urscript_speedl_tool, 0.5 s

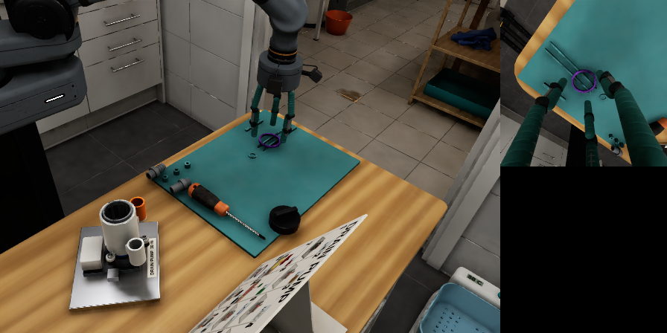R 104 620 862, -1 100 -1, 74 0 -67, 70. Base. Camera 672, 5 65 75, 100 -8 0

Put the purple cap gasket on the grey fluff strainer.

speedl(in_tool([0.003, 0.000, 0.012, 0.00, 0.00, -0.01]), a=5)
rq_move(115)
set_base([0.000, 0.000, 0.000])
